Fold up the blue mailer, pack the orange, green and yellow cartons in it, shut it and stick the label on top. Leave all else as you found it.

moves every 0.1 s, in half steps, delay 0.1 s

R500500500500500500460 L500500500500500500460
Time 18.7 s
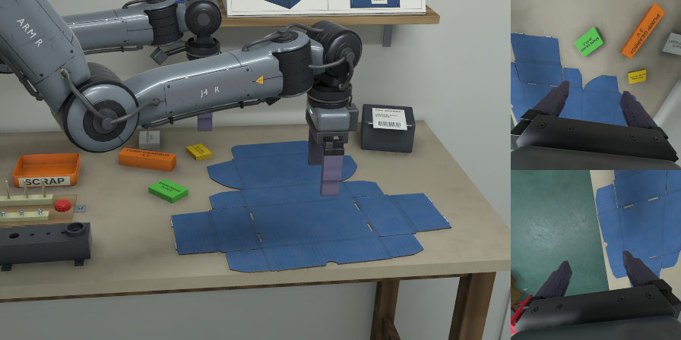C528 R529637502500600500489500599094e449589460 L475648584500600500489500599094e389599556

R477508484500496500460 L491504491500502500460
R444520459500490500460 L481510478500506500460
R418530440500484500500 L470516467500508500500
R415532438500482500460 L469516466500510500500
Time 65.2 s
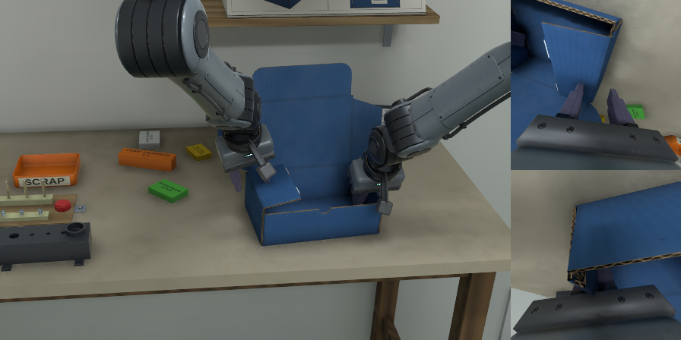C528 R556682559490585551402500480013e604570488 L500664548509588547405521478045e473563452

L515524500510498531500
L508534499508500527500
R501504497507498501500 L505544498505500520500
L501550497500500511500
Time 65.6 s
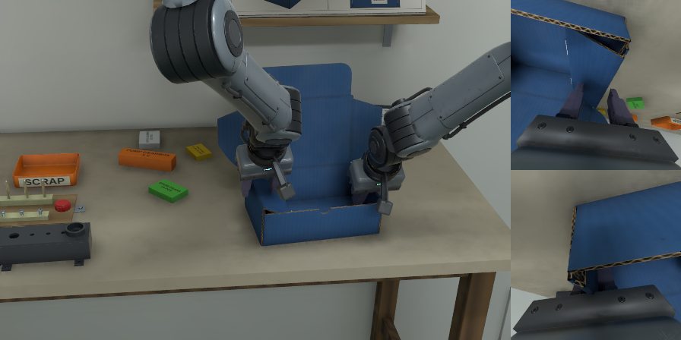C528 R556682559490585551402500480013e604570488 L503670548491584553402503478046e482565456

L497550497500500504463
L495538498
L494522496
L487514495498500501500
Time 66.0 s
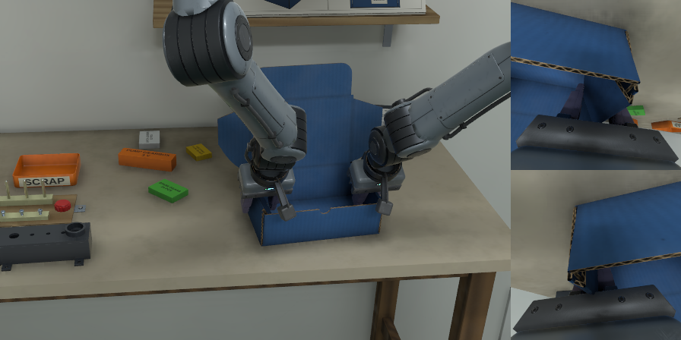C528 R556682559489585551402500480013e604570487 L504678548489583554402501478037e485568462

L484512494
L494510496
L498512496
L498518496
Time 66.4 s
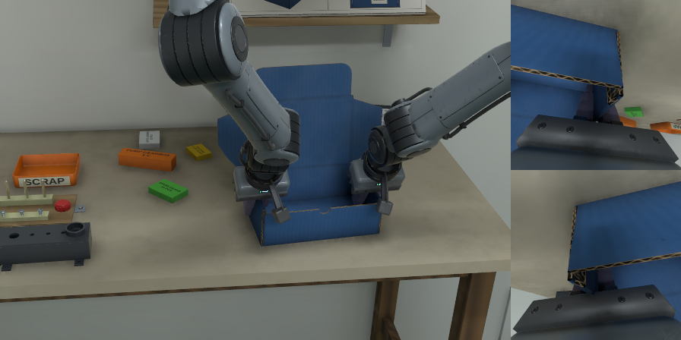C528 R556682559490585551402500480013e605570488 L501679548489584554402501478014e484568462

R499506498 L498526496499500503494
R499512498 L500532496498500501504
R498518496 L501532493
R498524496 L501532493
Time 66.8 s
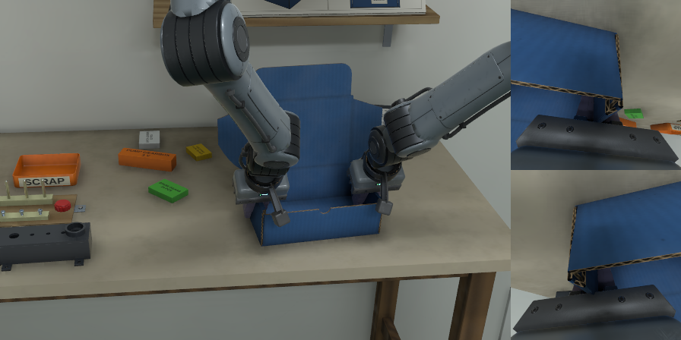C528 R556682559490585551402500480013e604570488 L501681548488584553402500478014e485569463

R499526494 L501532493
R499526494
hold
hold
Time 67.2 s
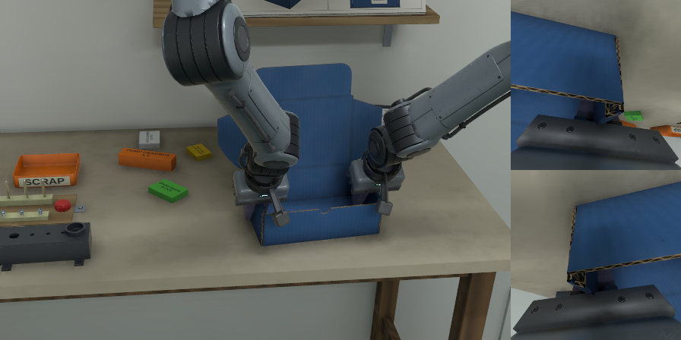C528 R556682559490585551402500480013e604570488 L501682547489585551402500478013e485569464

hold
hold
hold
hold
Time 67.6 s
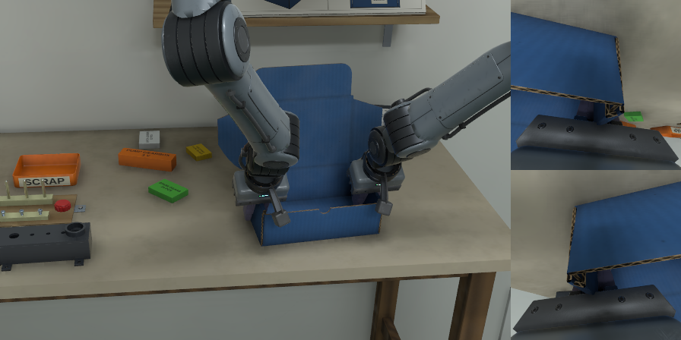C528 R556682559490585551402500480013e604570488 L501682547489585551402500478013e485569464

hold
hold
R499526494507498501522 L500526496507500501522
hold
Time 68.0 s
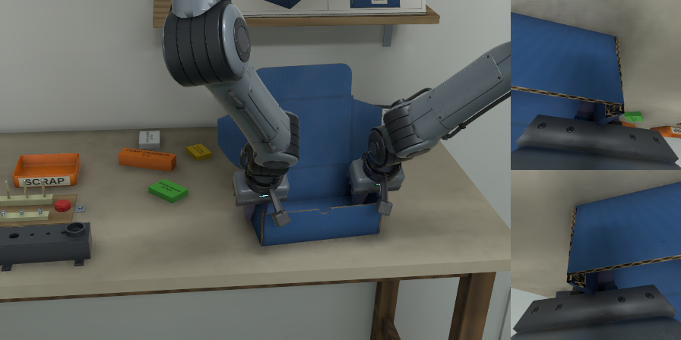C528 R556682559490585551402500480013e604570488 L501682547489585551402500478013e485569464

hold
hold
hold
L501522497508500503500
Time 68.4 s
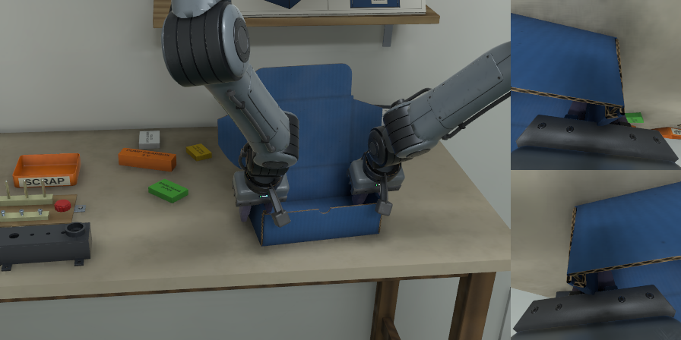C528 R556682559490585551402500480013e604570488 L501682547489586550402501478035e485569464

hold
hold
hold
hold
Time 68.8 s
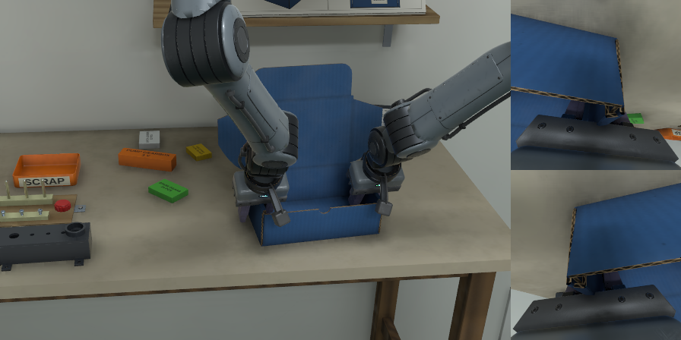C528 R556682559489586550402500480034e604570488 L501682547490586550402501478035e485569464

L499522498
R500526496 L498526496
R502528495 L500528496
hold
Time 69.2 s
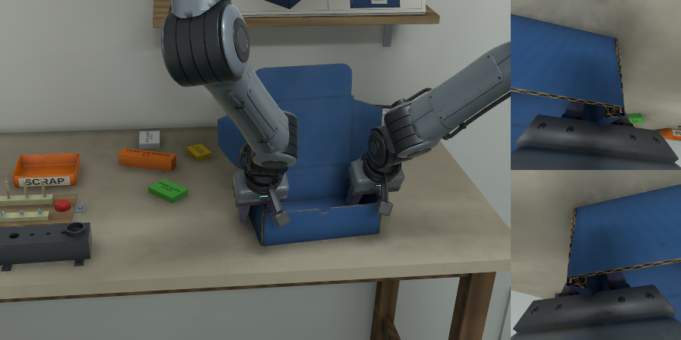C528 R556683559489586550402499479035e604570488 L501683547490586550402501478035e485569464

R503522497 L499522498
R502512499 L498510501
R501498502 L499498503
R501486502 L497484503
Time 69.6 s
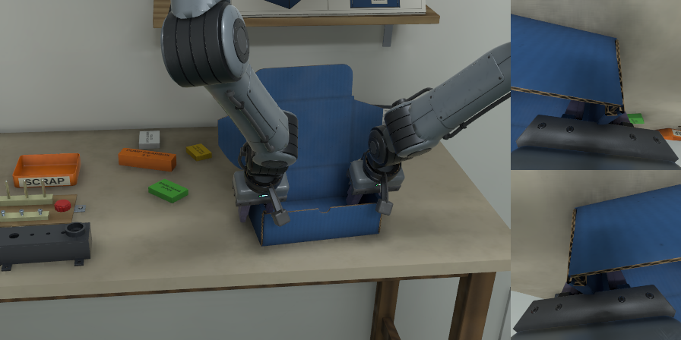C528 R556682559489586550402499479035e605570488 L501682547490586550402501478035e484569464

R501480502 L499478503
R499486503
L499496503
hold
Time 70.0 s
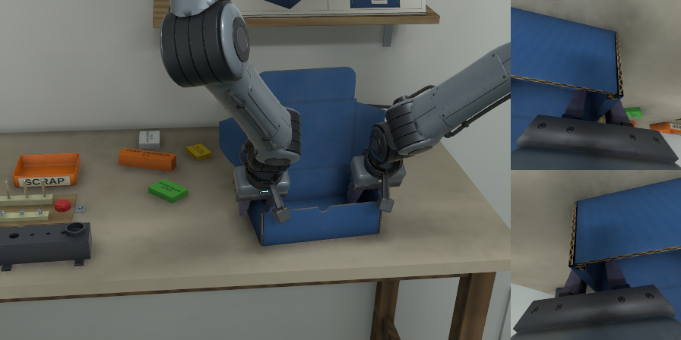C528 R556679559489584553402500479035e606569486 L501679547488584553402500478035e484568462

L500502500
hold
hold
R499502503 L500504500
R499504503
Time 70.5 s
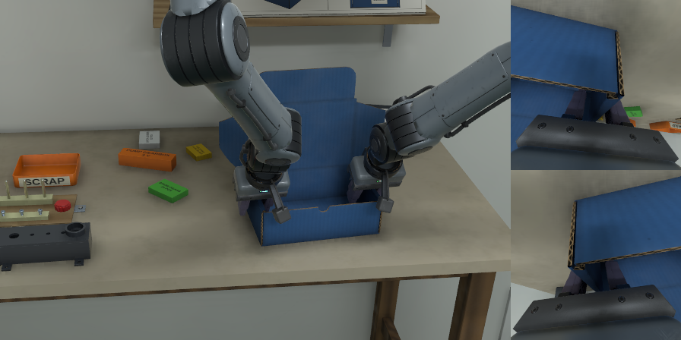C528 R556679559489584554402500479035e605569486 L501679547488584553402500478035e485568462

L501504502
hold
hold
R501462497 L499464498
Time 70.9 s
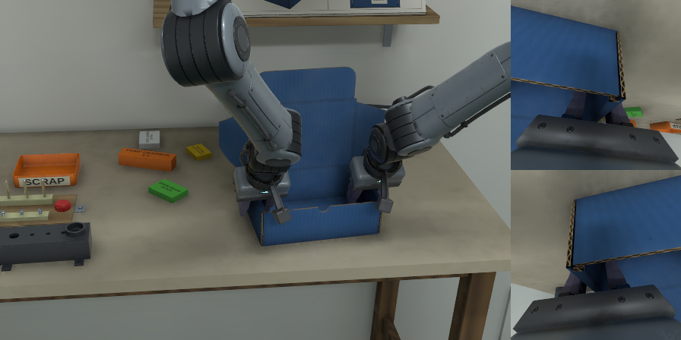C528 R556679560489584554402500479035e605569486 L501679548488584553402500478035e485568462

R503422492498500501497 L499428494
R515408476496500500500 L494414483500498500500
R534412469495500498500 L478418481500496500500
R561432466488500497500 L447444489500490500500
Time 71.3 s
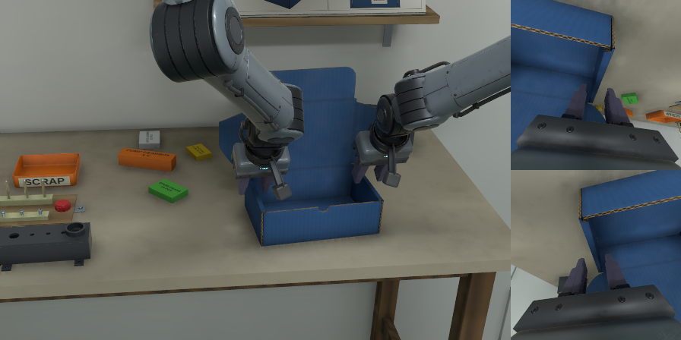C528 R558663556489585552402500479034e611564479 L500664546488584553403500477035e483564454

R585454466478500495500 L414474499500484500500
R597464467475500494500e582454487 L399490509499480498500
R593468469478500495500e580454492 L396494512497480499515
R559480480485500496500e547470496 L403500524497480499500
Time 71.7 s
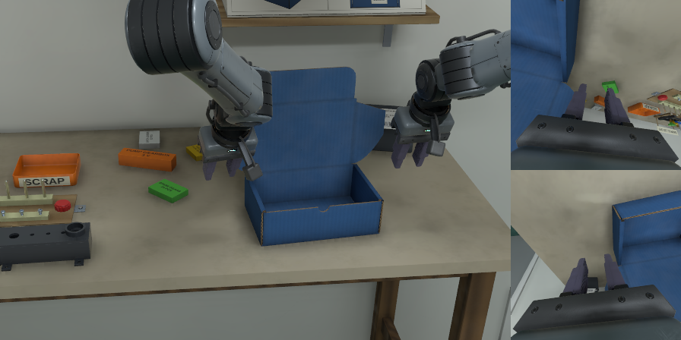C528 R576652549492592538402500479032e626553472 L481658546482584551406501465035e477560448

Re514490498 L408506539500478500500
R499502503 L408510553500476500500
L417512559499474498500
L427516566497472499500
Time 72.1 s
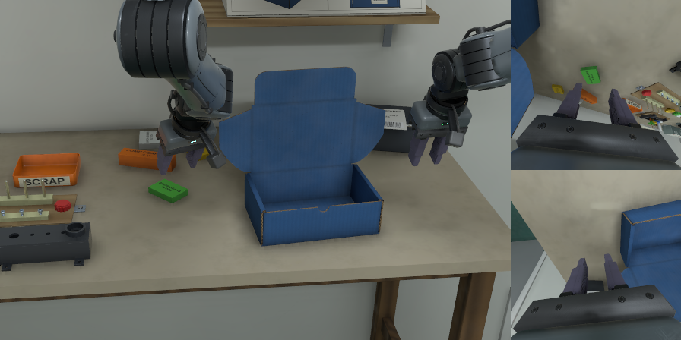C528 R581651547493594533402500479032e633550471 L461659555474585546414501450050e473564453

L431518571497470499500
L439518578497468499500e505542590
L449520582497464497500
L465522588498462496500
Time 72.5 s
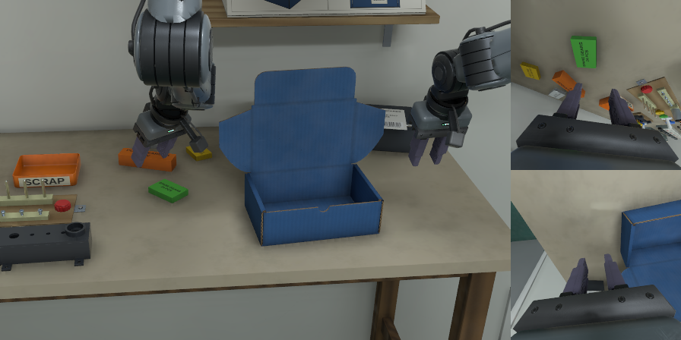C528 R581651547493594534402500479032e632550471 L447663571465586537428501431050e474572470

L480524588499458498500
L499528586497456499500
L516528585497456497500
L523526580497456497500
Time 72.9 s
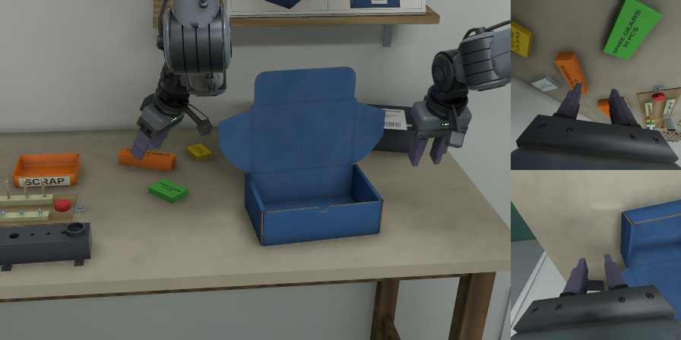C528 R581651547493594534402500479032e632550471 L444669591457587524453501412050e479578498

L523524575497458497500e515470655
L516516550497472499500e501472609
L506506517
hold
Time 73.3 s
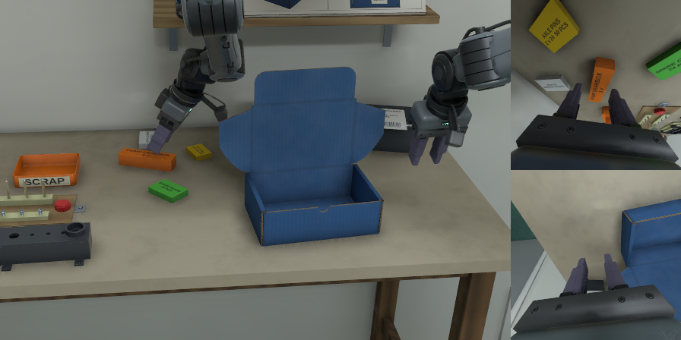C528 R581651548493594534402500479032e632550471 L448673605454588511477500403050e483574529

L500502496
L499500503500500500500
hold
hold
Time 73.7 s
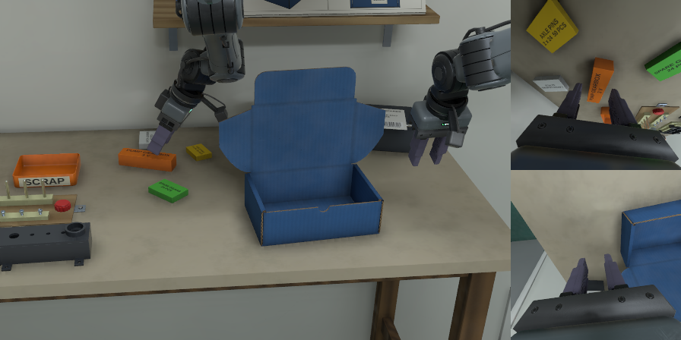C528 R581651547493594534402500479032e632550471 L448673604454588511477500403050e483573530

R500498500
hold
hold
L485524500500502500497
L469546503
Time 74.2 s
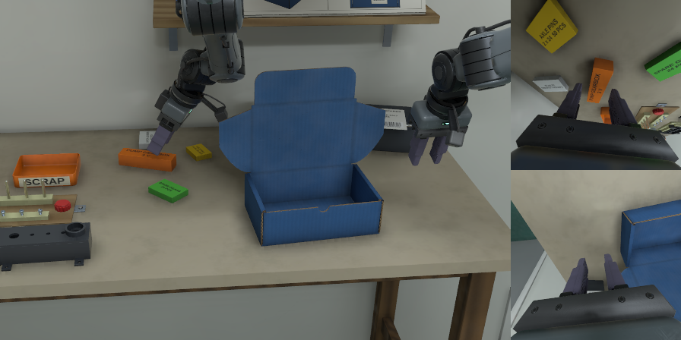C528 R581651547493594534402500479032e632550471 L448673604454588511477500403050e483573530

L466546507
L479536507
L490520502
L496506500500500500497
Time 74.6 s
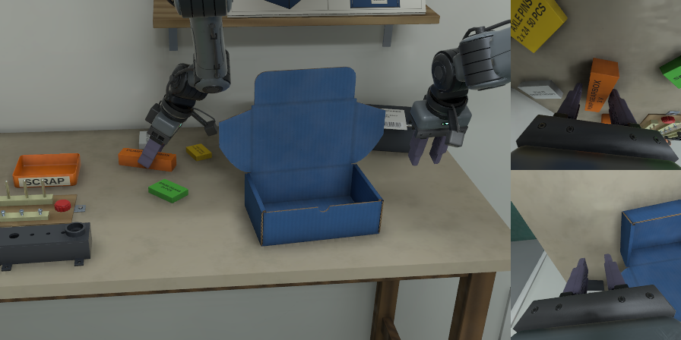C528 R581651547493594534402500479032e632550471 L442683605454588511476500403047e478568542

hold
L502500499499500498497
hold
L500500500500500500497
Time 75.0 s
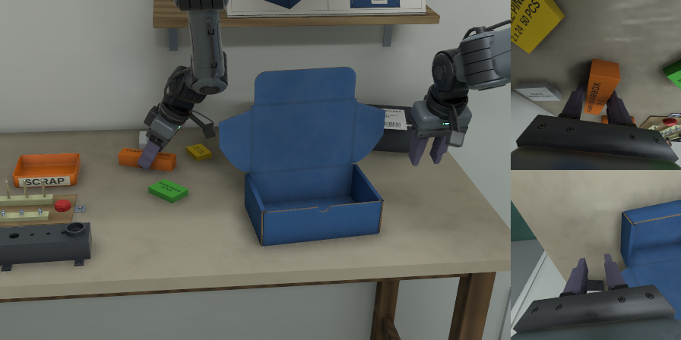C528 R581651547493594534402500479032e632550471 L442683605454588511476500403041e478568543

hold
L501500502500500500497
hold
L500500500500500500497
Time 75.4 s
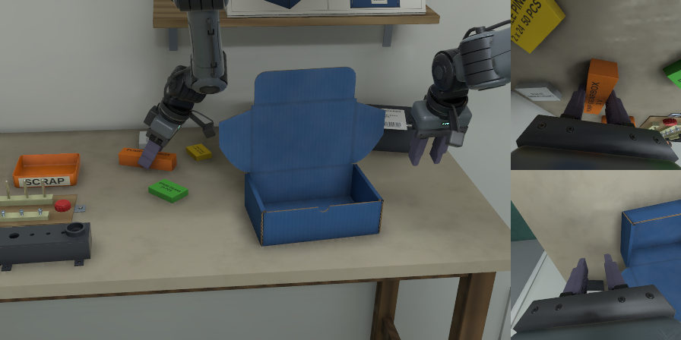C528 R581651547493594534402500479032e632550471 L442683605454588511476500403037e478567543

L502500499500502500500
L505490491500508500500
L504476480500512500497e522540413
L502470471500516500500e522536407
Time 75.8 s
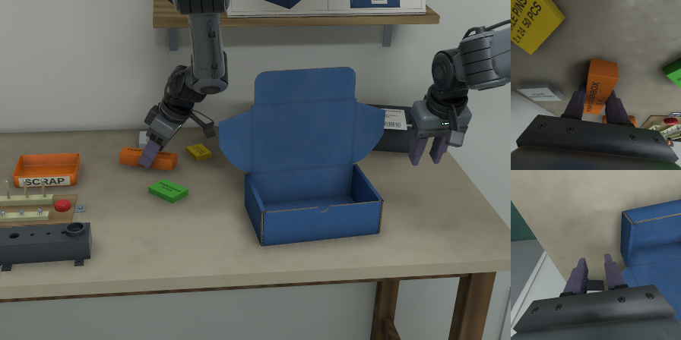C528 R581651548493594534402500479032e632550471 L442682605455588512474500403037e478570539

L501466469501522502500e514530399
L505462454501534502500e502530374
L511462436500544500500
L514460424500552500500
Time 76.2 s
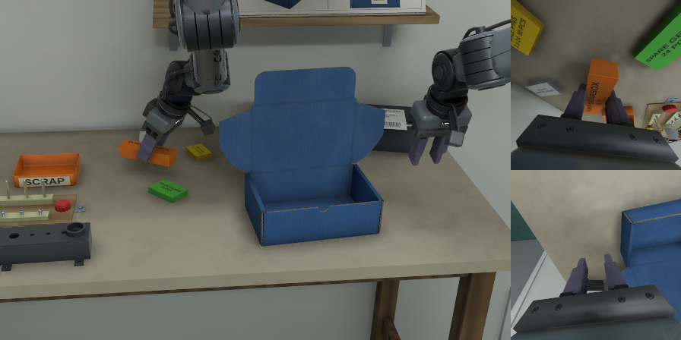C528 R581651548493594534402500479032e632550471 L443675597457588520457500410037e481577515

R500500500 L516454423502556499500
L519456417502558499500
L527462413501558502500
L537470411500558500500
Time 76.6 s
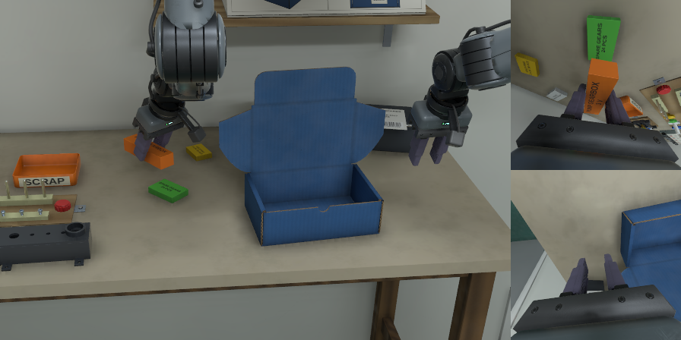C528 R581651547493594534402500479032e632550471 L446665579469588535425500434037e477576481

L547478409500556500500
L550482407502554499500
L553484408501554497500e446440415
L554486412499554498500e442440430
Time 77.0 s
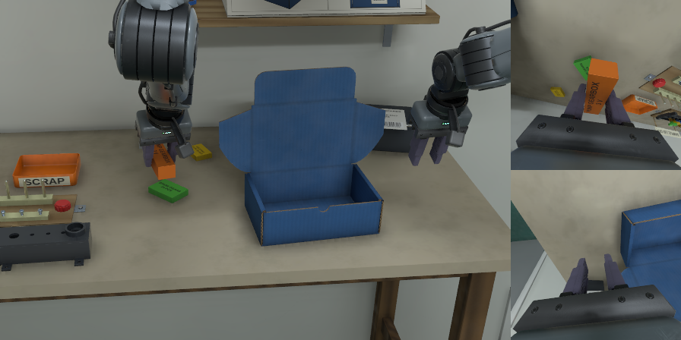C528 R581651547493594534402500479032e632550471 L456660559486588545404499471037e469565456

L558486419500554500500
L569488434502556499500
L576490450500558500500
L582490463500558500500
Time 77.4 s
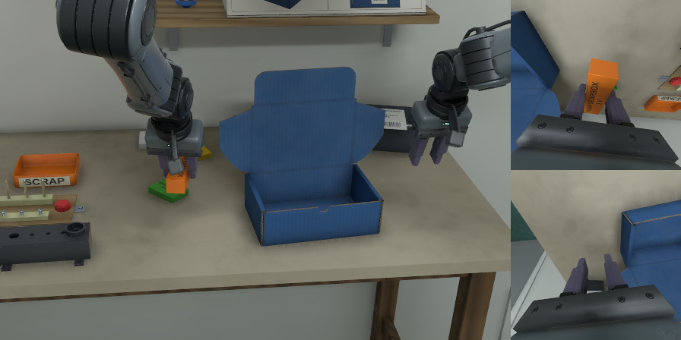C528 R581651547493594534402500479032e632550471 L469656541506588547401500512037e457553444

L586490472499558498500
L587494478499558498500
L589498488500558500500
L595504505500556500500
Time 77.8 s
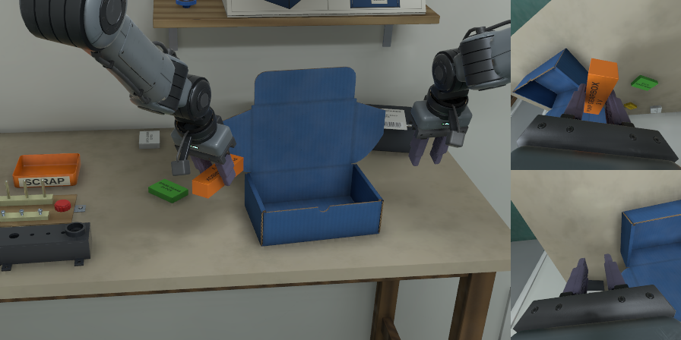C528 R581651547493594534402500479032e632550471 L488655534525588540416500554037e449551445

L598510522500556500500
L598514532499556498500
L598516537499554498500
L598516537500554500500
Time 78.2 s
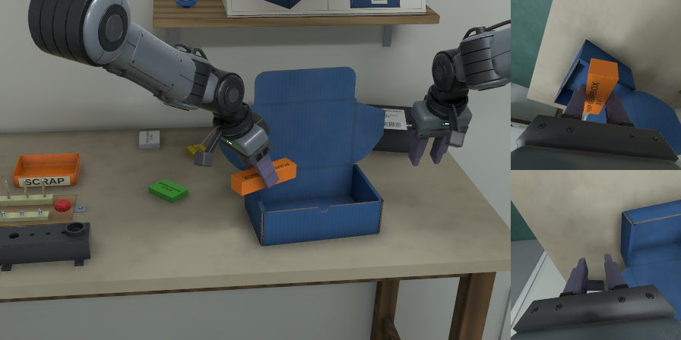C528 R581651547493594534402500479032e632550471 L509657538539588525446500584037e448561458

L593514537500552500500
L559508524500534500500
L519502509
hold
